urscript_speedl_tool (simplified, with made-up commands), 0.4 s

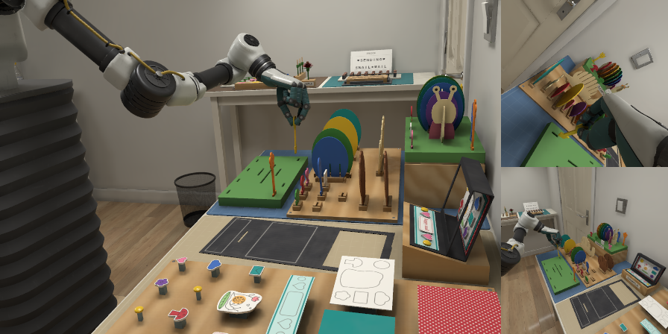R 89 268 1151, 4 94 -33, 95 -13 -28, 0, tips 14 40 123, 23 51 125, 5 53 125, -10 43 56, -22 42 51. Base. Camera 383, -3 31 95, 100 9 0

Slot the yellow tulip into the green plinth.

speedl(in_tool([0.005, 0.006, 0.025, 0.08, 0.06, 0.14]), a=5)
rq_move(255)
set_thumb([0.000, 0.000, 0.000])
set_index([0.000, 0.000, 0.000])
set_middle([0.000, 0.000, 0.000])
set_ring([0.000, 0.000, 0.000])
set_little([0.000, 0.000, 0.000])
set_base([0.000, 0.000, 0.000])
